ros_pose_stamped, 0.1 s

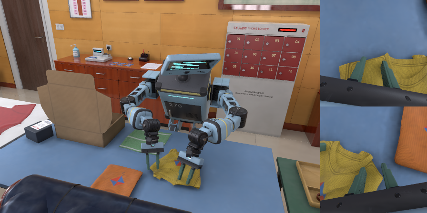R 725 -7 794, 46 20 -87, 41 -91 0, 35. L 761 159 794, 48 -17 -86, -35 -94 0, 36. Base. Camera 1581 301 1536, -87 -28 -41, -31 95 1
right_pose: {position: {x: 0.7246, y: -0.0067, z: 0.7938}, orientation: {x: -0.945, y: -0.202, z: -0.253, w: 0.054}}
right_gripper: {position: 0.0355}
left_pose: {position: {x: 0.7612, y: 0.1588, z: 0.7938}, orientation: {x: 0.950, y: -0.171, z: 0.259, w: 0.044}}
left_gripper: {position: 0.0356}
base: {forward: 0.0000, left: 0.0000, turn_left: 0.000}

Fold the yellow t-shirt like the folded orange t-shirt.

right_pose: {position: {x: 0.7264, y: -0.0076, z: 0.7858}, orientation: {x: -0.944, y: -0.202, z: -0.254, w: 0.053}}
left_pose: {position: {x: 0.7657, y: 0.1587, z: 0.7867}, orientation: {x: 0.950, y: -0.171, z: 0.259, w: 0.044}}
base: {forward: 0.0001, left: -0.0001, turn_left: 0.000}
